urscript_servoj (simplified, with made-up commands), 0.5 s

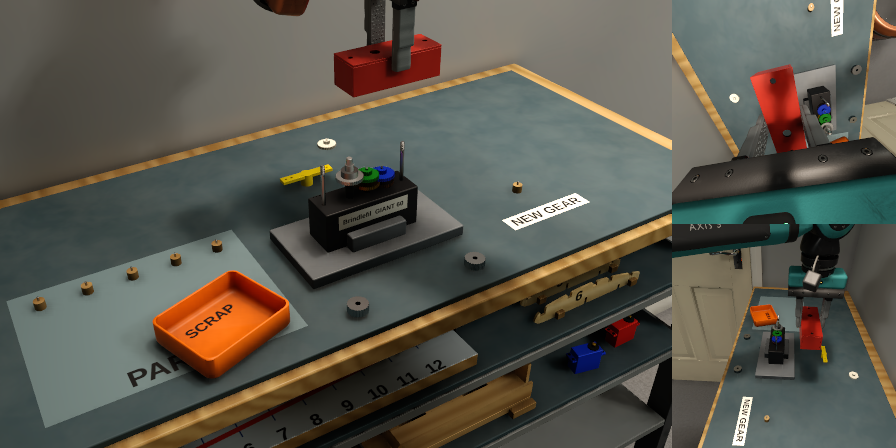R joints -27 14 72 0 93 -66, 718 332 196, 0 0 -100, -100 -5 0, 43. Camera 6 755 520, 74 -36 -56, -45 -89 -2
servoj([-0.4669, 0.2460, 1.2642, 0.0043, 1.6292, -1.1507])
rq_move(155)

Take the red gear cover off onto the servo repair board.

servoj([-0.3963, 0.2743, 1.4259, -0.0022, 1.4381, -1.2208])
rq_move(177)
